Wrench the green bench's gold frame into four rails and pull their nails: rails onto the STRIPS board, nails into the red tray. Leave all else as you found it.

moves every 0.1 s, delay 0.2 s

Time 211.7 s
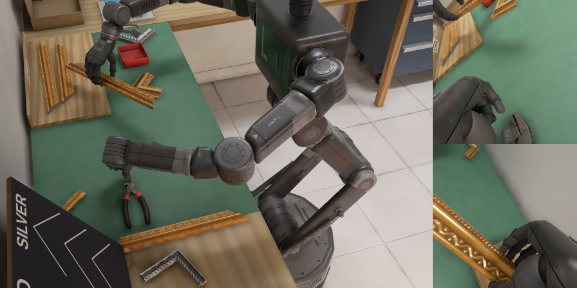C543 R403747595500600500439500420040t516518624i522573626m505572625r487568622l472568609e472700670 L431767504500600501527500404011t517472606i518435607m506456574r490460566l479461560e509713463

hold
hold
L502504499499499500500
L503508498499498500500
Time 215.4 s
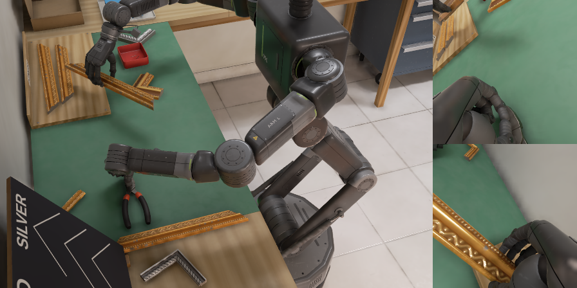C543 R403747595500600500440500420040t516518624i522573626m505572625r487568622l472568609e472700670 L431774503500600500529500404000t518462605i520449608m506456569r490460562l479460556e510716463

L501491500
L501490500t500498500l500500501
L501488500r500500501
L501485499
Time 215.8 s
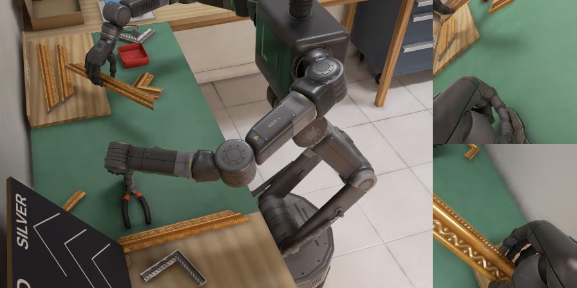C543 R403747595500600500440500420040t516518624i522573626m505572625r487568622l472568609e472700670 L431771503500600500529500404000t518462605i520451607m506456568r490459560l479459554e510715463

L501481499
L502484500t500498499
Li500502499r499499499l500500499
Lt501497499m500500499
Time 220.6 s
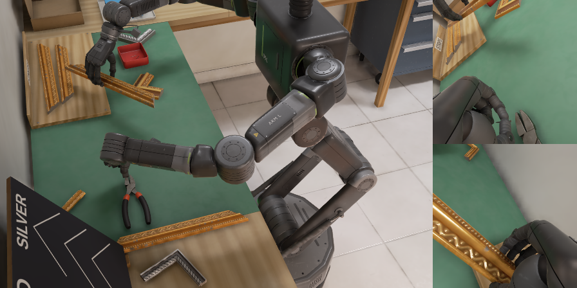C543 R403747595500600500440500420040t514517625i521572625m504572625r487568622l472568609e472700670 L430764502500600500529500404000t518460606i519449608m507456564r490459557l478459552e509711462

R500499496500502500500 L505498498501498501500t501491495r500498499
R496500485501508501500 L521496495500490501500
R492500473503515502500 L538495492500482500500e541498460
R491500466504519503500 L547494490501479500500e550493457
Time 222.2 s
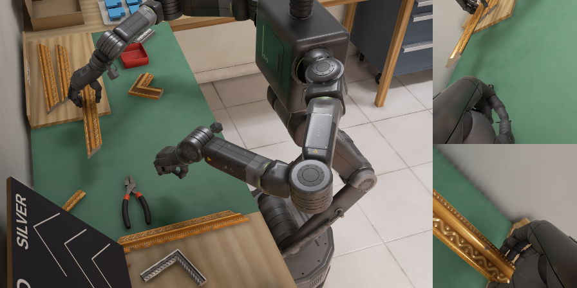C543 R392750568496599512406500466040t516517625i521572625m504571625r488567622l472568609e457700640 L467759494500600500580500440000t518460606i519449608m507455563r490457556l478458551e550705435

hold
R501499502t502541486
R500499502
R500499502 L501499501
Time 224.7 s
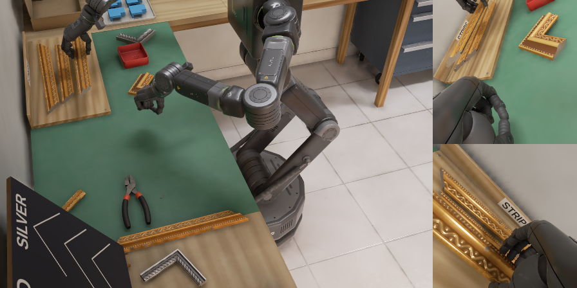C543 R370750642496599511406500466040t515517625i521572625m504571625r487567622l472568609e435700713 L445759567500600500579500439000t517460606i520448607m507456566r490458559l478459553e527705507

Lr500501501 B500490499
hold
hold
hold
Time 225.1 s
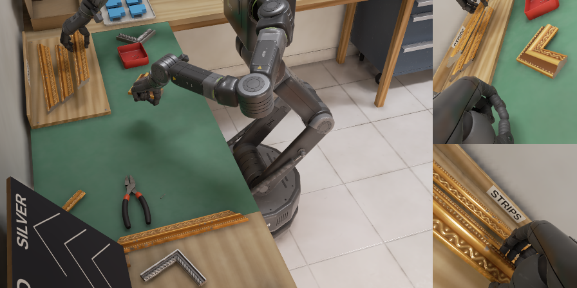C543 R367750651496599512406500467040t515517625i521572625m504571625r487567622l472568609e432700722 L442759577500600500579500439000t517460606i520448607m507456567r490458560l479459554e524705516

hold
hold
R499513502
R498526500500499500500
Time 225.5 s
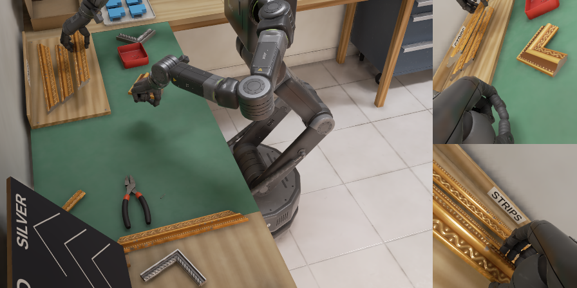C543 R368750650496599512406500467040t515517625i521572625m504571625r487567622l472568609e433700722 L442759575500600500579500439000t517460606i520448607m507456568r490459561l479459555e524705516

R498532499
R498529499
R500524500 Lt501498499
R501520501
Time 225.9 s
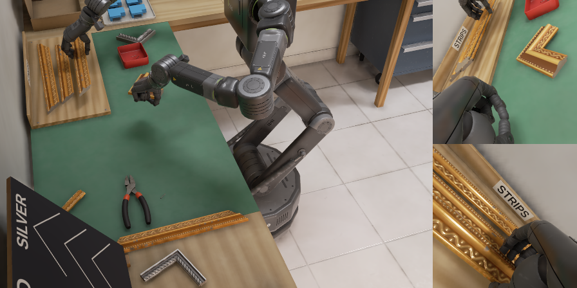C543 R367759650496599512406501466040t515517625i521572625m504571625r487567622l472568609e433704721 L442759576500600500579500439000t517460606i520448607m507456568r490459561l479459555e524705516

R499514500
R496508499
R495504499
R495502499 Li500502499
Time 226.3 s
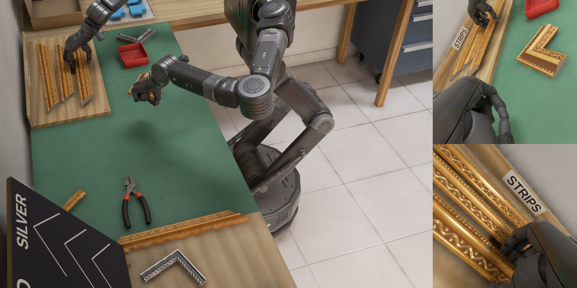C543 R366768650496599512406500466040t515517625i521572625m504571625r487567622l472568609e433709720 L442759576500600500579500439000t517460606i520448607m507456568r490459561l479459555e524705516

R497500499
hold
hold
hold
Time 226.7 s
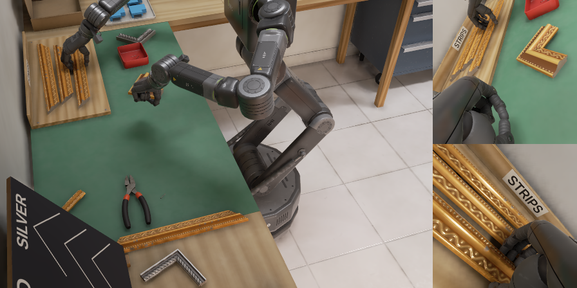C543 R364769650496599512406500466040t515517625i521572625m504571625r487567622l472568609e433710717 L442759576500600500579500439000t517460606i520449607m507456568r490459561l479459555e524705516

Rt501522496i500488498m500493498r500498500 L493499523
Rt500501500i500499500m500499500r500499500 L486500546
R500493501t500499500i500501500m500501500r500501500l500501500 L483500558
R500484502t500499500i500502500m500502500r500503500l500502500e498490502 L483500558
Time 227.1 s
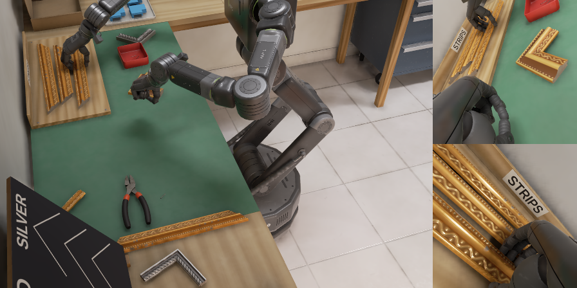C543 R364769649496599512406500466041t515516625i521572625m504571625r487567622l472568609e433710717 L440759582500600500579500439000t517460606i520449607m507456568r490459561l479459555e521705517

R501472503t500499500i500502500m500502500r500504500l500503500e498484506 L484500557
R505465507500499500500t500497500i500503500m500503500r500505500l500505500 L484499557
R512467518499496500500t500495499i500509500m500509500r500513500l501511500 L484499556e456507535
R518472531498493499500t500494499i500510500m500510500r500514499l501512500 L484500556e458506539
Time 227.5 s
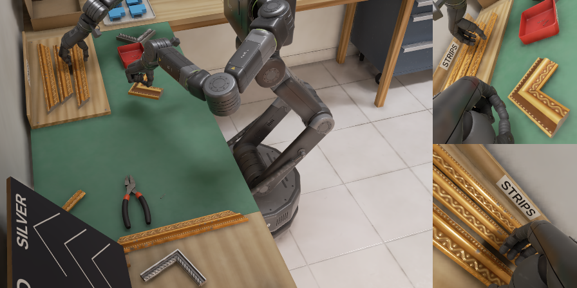C543 R364762650496599512406500466045t515514625i521575625m504574625r487570622l472571609e433706719 L433760606500600500579500439000t517460606i520449607m507456568r490459561l479459555e502711527

R525479545497491498500t500497500i500506500 L484500556500499500500e462506541
R529483552497489498500i500502500l500505500 L484500556t500499499e465506544
R532486556497488497500r500501500l499504500 L484500556e467503547
R533486556497488497500t500501500 L484500556
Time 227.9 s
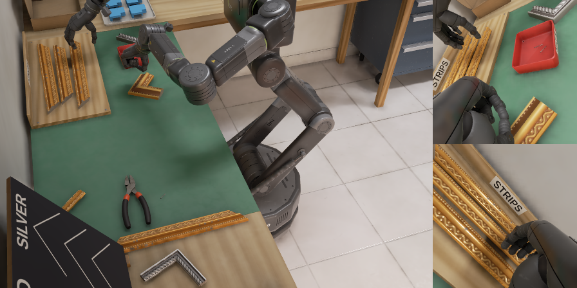C543 R372751664496600508410500456060t515508624i521584626m504584625r487584621l473583609e437701735 L426760629501600500580499440000t517460606i520449607m507456568r490459561l479459555e485714543

R532485555497489497500 L484499554i500501500
R532485555497489498500 L484500553
R532485555497488498500 L484500553
R531486552497489497500 L485500551
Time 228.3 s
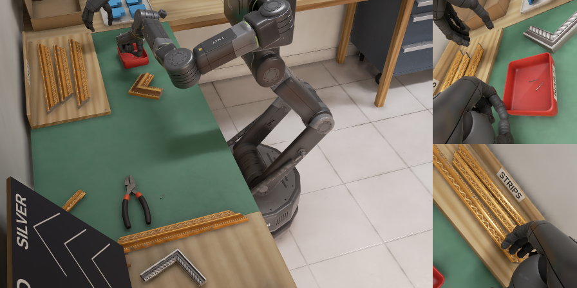C543 R385746688498600504419500442060t515509624i521584626m504584625r487585621l472587609e453697759 L418760653501600499580499440000t517460606i520449607m507456568r490459561l479459555e472715564

R520490533498493498500 L491499533i500501499
R508495511499497499500 Lt501498499
L500499497
hold
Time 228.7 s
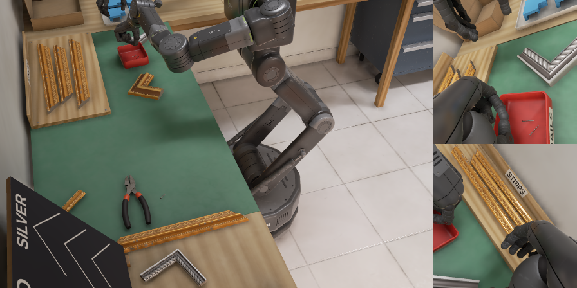C543 R396741705500600499427499432060t515509624i521584626m504584625r487585621l472587609e471693772 L414761671501600499580499440000t517460606i520449607m507456568r490459561l479459555e467715584

hold
hold
L504509503
L506519504e502508504
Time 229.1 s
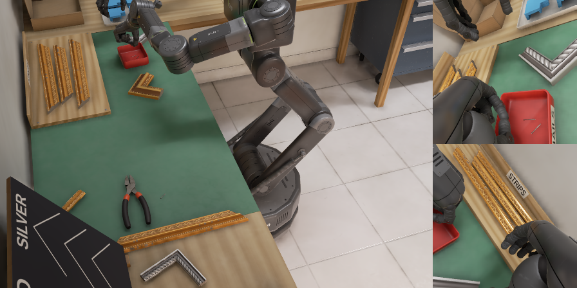C543 R395741704500600500427500432060t515509624i521584626m504584625r487585621l472587609e471693772 L413761670500600500580500440000t517460605i520449607m507456568r490459561l479459555e467715584

R501499499 L506523503e503510503
L502520500e503510503
L501520499e504510503
L501519499
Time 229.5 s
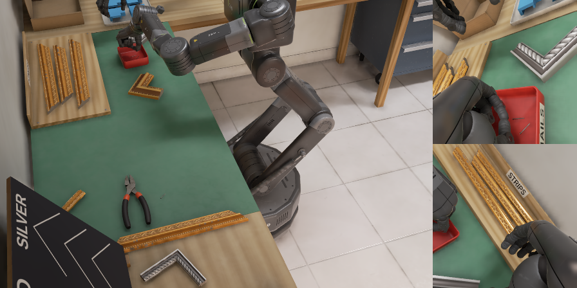C543 R395742705500600500427500432060t515509624i521584626m504584625r487585621l472587609e471693772 L415769672500600500580500440000t517460605i520449607m507456568r490459561l479459555e468718585

L501512500500500501500
hold
hold
hold
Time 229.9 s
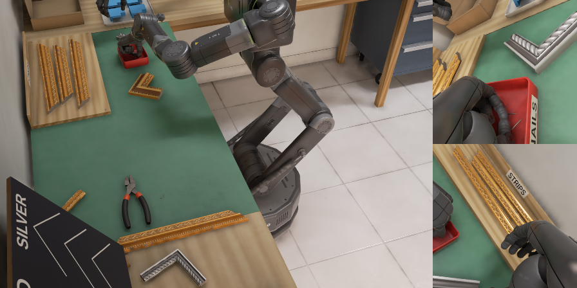C543 R395741705500600500427500432060t515509624i521584626m504584625r487585621l472587609e471693772 L415775672500600500580500440000t517460605i520449607m507456568r490459561l479459555e469722586

hold
Li500502500
L501498498
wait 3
Lt500499500i500500499m499501501
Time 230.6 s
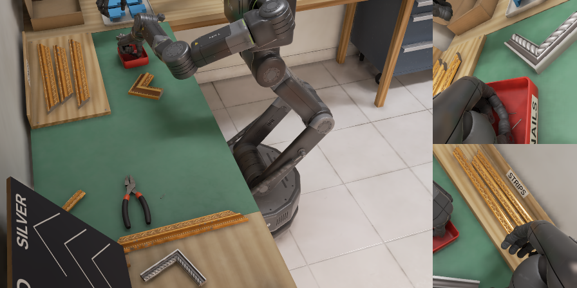C543 R395741705500600500427500432060t515509624i521584626m504584625r487585621l472587609e471693772 L415775671500600500580500440000t517460606i519449608m507456568r490459561l479459555e469722585

Lt500503500i499495500m499501503r500500502l500500502
Lt501508502i499489501m500501504l500500503
Lt501509501i499489501m500501504r500500502l500500502
Lt500506500i499493500m500500502r500500502l500500502
Lm500499503r500500502
L501493499m500499502r500500502
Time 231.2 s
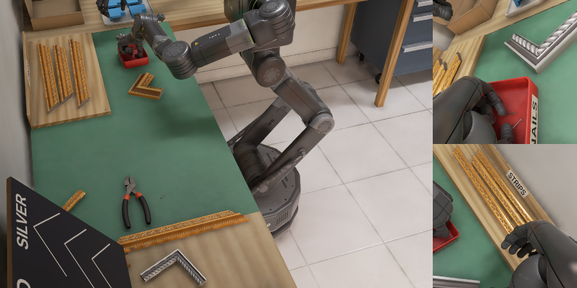C543 R395741705500600500427500432060t515509624i521584626m504584625r487585621l472587609e471693772 L415775671500600500580500440006t518468607i518438608m506457572r490459563l478460557e469722585

L501483499l500501501
L501472499r500501501
L502465499r500501501l501501501
L501461499e492474498
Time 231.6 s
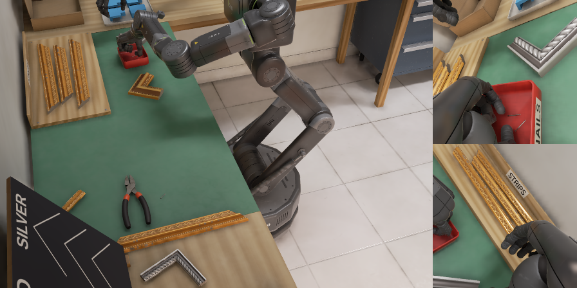C543 R395741705500600500427500432060t515509624i521584626m504584625r487585621l472587609e471693772 L415771671500600500580500440008t517469606i518436608m506456574r490459565l478460559e469720585

L501460500e491465496
L501468500t500499500e493472499
L502484500e497488501
Le499497501
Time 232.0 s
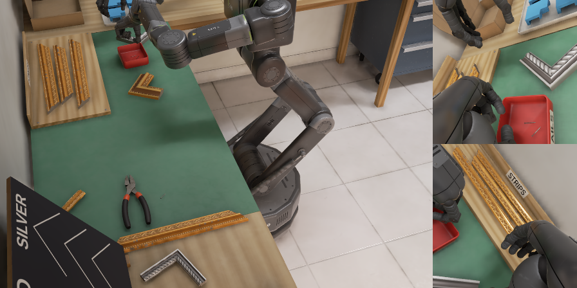C543 R395741705500600500427500432060t515509624i521584626m504584625r487585621l472587609e471693772 L414755671499600500580501440008t517469606i518436608m506456574r490460566l479461560e466710583

hold
hold
Lt500501501i500499502
Lt501507508i499490511m499500509r500501505l500501501
Lt501523517i497475517m498487533r499499525l501503513
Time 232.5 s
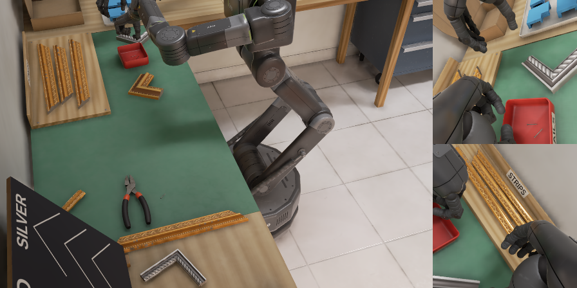C543 R395742705500600500427500432060t515509624i521584626m504584625r487585621l472587609e471693772 L415753671500600500580500440007t517469606i518436608m506456574r490460566l479461560e465707583

Lt501535516i502466513m498458547r497473550l499491538
Lt500532508i502474504m499446538r498439547l494458546
Lt497520500i504486499m500457515r499441526l491438527
Lt497509498i503494499m500475502r500467504l495451504
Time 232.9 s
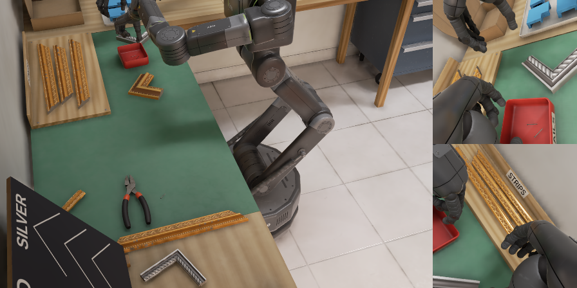C543 R395741705500600500427500432060t515509624i521584626m504584625r487585621l472587609e471693772 L415753671500600500580500440051t519492624i516409626m504442610r489457597l480464579e465707583

Lm500488499r500485498l499474493
Ll500490495
Li500499500m500499500l500495497
Li498500500m500517499r500507501l500499499
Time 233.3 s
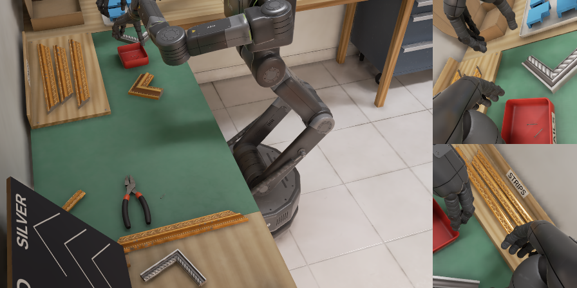C543 R395741705500600500427500432060t515509624i521584626m504584625r487585621l472587609e471693772 L415753671500600500580500440096t516512623i521395624m504395626r488398622l472401605e465707583

Li496500500m500544487r500537496l502519506
Li495500500m501556462r502562471l505549497
Lm502538456r502551450l506558469
Lm501516470r502523452l504537453
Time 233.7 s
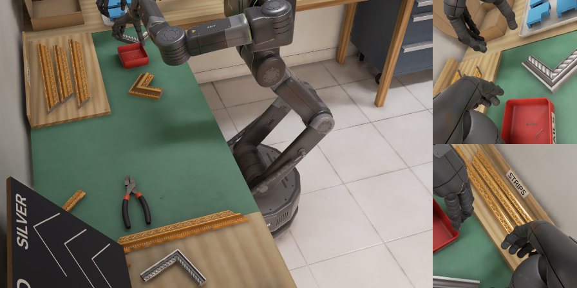C543 R395741705500600500427500432060t515509624i521584626m504584625r487585621l472587609e471693772 L415753671500600500580500440092t516512623i519394624m504417623r487409623l473405607e465707583

Lr501504475l501509463
Lm501502493l500500486
Lr500500498l501500497
L505500485t500495501i500506501l501500496
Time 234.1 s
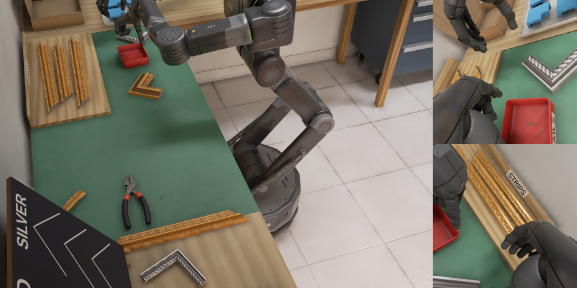C543 R395741705500600500427500432060t515509624i521584626m504584625r487585621l472587609e471693772 L415753671500600500580500440071t516512623i515396624m506456580r490460568l478462566e465707583

L511501460500499500500t500489501i500511501m500500499
L516502440t499488501i499511500
L517502434t500489499i500507498e522502440
L518502433500499500500t500489494i500508490e527499441
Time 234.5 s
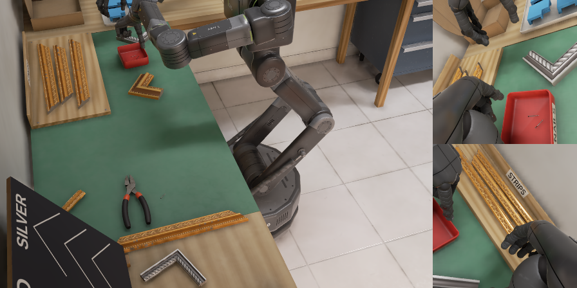C543 R395742705500600499427500432060t515509624i521584626m504584625r487585621l472587609e471693772 L416754664500600499580500440062t516507624i515403626m507457574r490460566l479461560e466708576

L518502435t500488486i501512483e531498445
L518502436t500490484i501510485e535499449
L517502436500500499500t500491489i501510492e539497451
L517503434500499499500t501489495i501510498e543496454
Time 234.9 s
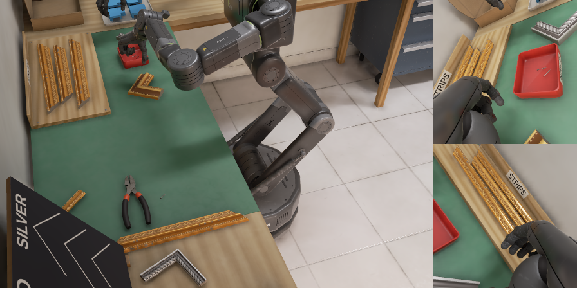C543 R395741704500600500427500432060t515509624i521584626m504584625r487585621l472587609e471693772 L423755637499600500581501442037t516490618i515419616m506457574r490460566l479461559e477708550

L517502435t501490498i501511500e546494458
L517502436500499500500t502490499i501505500e548493463
L517502436t501493500i501505500e550492467
L517503436t500497500i500501500e550491472
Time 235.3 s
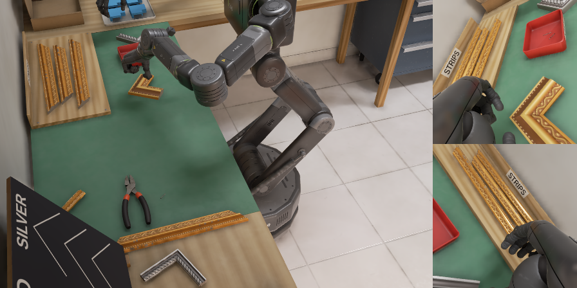C543 R395741705500600500427500432060t515509624i521584626m504584625r487585621l472587609e471693772 L430756610500600500582500442018t517477607i517432608m506457574r490460566l479461559e495707531

L518503435500499500500t499505500i500505499m500500499r500500499
L518503435t500503500i500501500m500499500r501500500
L517503434500499499500t500499500m500500501
L516503435t500496499i500503499m500500499r500500499
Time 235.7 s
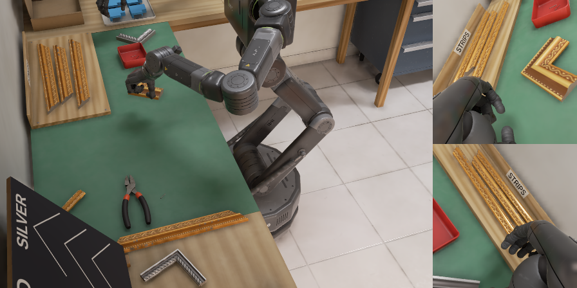C543 R396741705500600499427500432060t515509624i521584626m504584625r487585621l472587609e471693772 L436758583499600500582501443011t517472607i518436608m506457574r490460566l479461559e516703518

L517503435499499500500t500498500i499500500m499500500r499500500
L517503436t500498499i500501499m499500500
L517502435500499500500t501499500i500498500m500500501
L516503436i500499500
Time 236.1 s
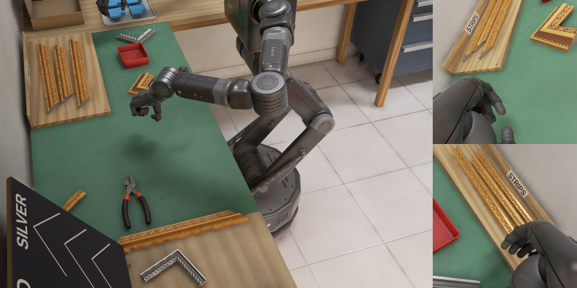C543 R396741704500600500427500432060t515509624i521584626m504584625r487585621l472587609e471693772 L443759555500600500583500444009t517471606i518438607m506457573r490460566l479461559e535701513

L516503435e516494499
L516503437499499500500e512496500
L517503436e507498500
L516507441
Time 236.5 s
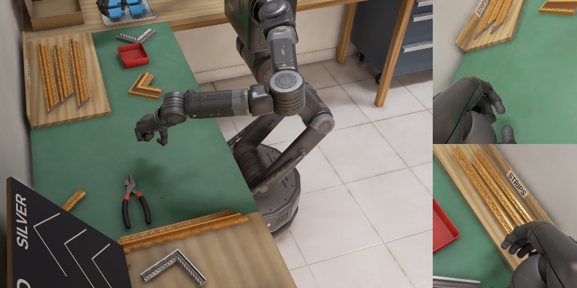C543 R396741704500600500427500432060t515509624i521584626m504584625r487585621l472587609e471693772 L450761528500600501584501445008t518470606i518436607m506457574r490460566l479461559e545699513

L513511449
L511514456
L510515459500499500500
L508512469
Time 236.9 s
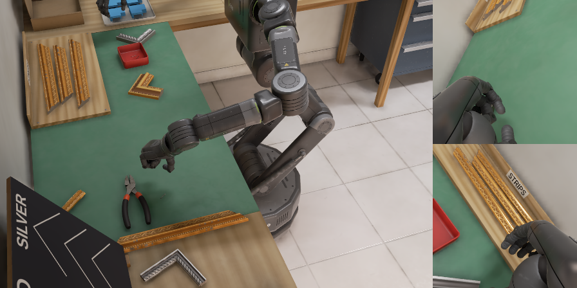C543 R396741704500600500427500432060t515509624i521584626m504584625r487585621l472587609e471693772 L456764503499600500584501446008t518470606i518436607m506457574r490460566l479461559e545699513

L504506485
hold
hold
hold
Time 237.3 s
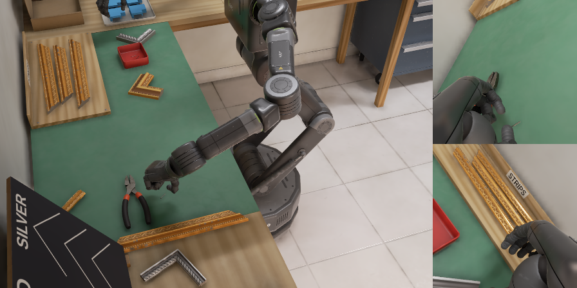C543 R396741704500600500427500432060t515509624i521584626m504584625r487585621l472587609e471693772 L459769490499600501585501447008t518470606i518436607m506457574r490460566l479461559e541702513

L500499500
L500500500
L498505500
L496511500499501499500
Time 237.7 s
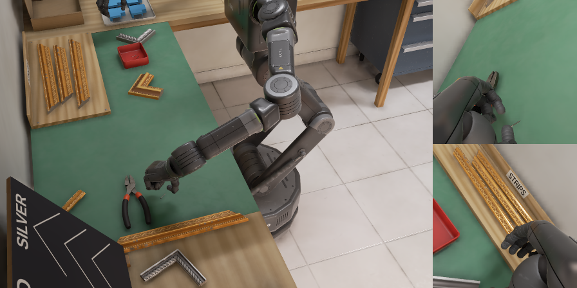C543 R396741704500600500427500432060t515509624i521584626m504584625r487585621l472587609e471693772 L459769490499600500585501447008t518470606i518436607m506457574r490460566l479461559e542702513

L495513499
L496513500
L497511500
L499508500
